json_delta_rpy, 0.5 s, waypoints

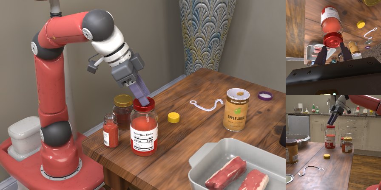R 510 -2 181, 39 30 -87, -61 79 0, 40. Camera 1038 -619 649, -57 66 -50, 76 65 -1

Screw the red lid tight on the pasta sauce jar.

{"arm": {"position": {"x": -0.9, "y": 0.0, "z": -1.2}, "rotation": {"roll": 0.4, "pitch": -0.1, "yaw": 44.7}}}
